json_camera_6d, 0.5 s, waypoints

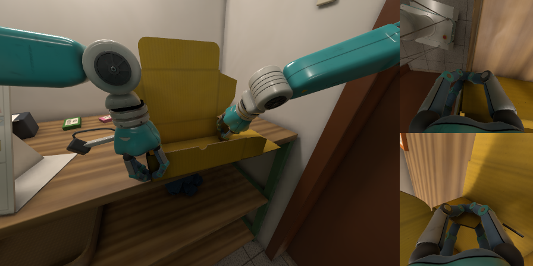R 85 -6 466, -28 40 87, -29 83 -48, 3, tips 0 -7 122, 6 0 122, 0 10 123, -7 0 122. L -114 92 300, 6 89 46, -97 -6 24, 7, tips 0 5 120, 6 0 121, 0 -15 118, -35 0 123. Base. Head -16 28. Camera 1102, 0 -89 -46
{"right": {"position": [0.085, -0.006, 0.466], "rotation": [0.914, 0.388, 0.115, -0.291, 0.828, -0.480], "gripper": 0.003, "thumb": [0.000, -0.007, 0.122], "index": [0.006, 0.000, 0.122], "middle": [0.000, 0.010, 0.123], "ring": [-0.007, 0.000, 0.122]}, "left": {"position": [-0.114, 0.092, 0.300], "rotation": [-0.244, 0.457, -0.855, -0.968, -0.060, 0.244], "gripper": 0.007, "thumb": [0.000, 0.005, 0.120], "index": [0.006, 0.000, 0.121], "middle": [0.000, -0.015, 0.118], "ring": [-0.035, 0.000, 0.123]}, "base": [0.000, 0.000, 0.000], "head": [-0.276, 0.485]}

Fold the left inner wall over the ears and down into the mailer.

{"right": {"position": [0.086, 0.008, 0.470], "rotation": [0.922, 0.373, 0.101, -0.279, 0.823, -0.494], "gripper": 0.000, "thumb": [0.000, 0.013, 0.107], "index": [-0.023, -0.005, 0.097], "middle": [0.000, -0.021, 0.098], "ring": [0.023, 0.000, 0.098]}, "left": {"position": [-0.114, 0.090, 0.303], "rotation": [-0.361, 0.371, -0.856, -0.932, -0.102, 0.348], "gripper": 0.000, "thumb": [0.000, -0.012, 0.108], "index": [-0.020, 0.000, 0.099], "middle": [0.006, -0.004, 0.112], "ring": [-0.011, -0.006, 0.114]}, "base": [0.000, 0.000, 0.000], "head": [-0.276, 0.484]}
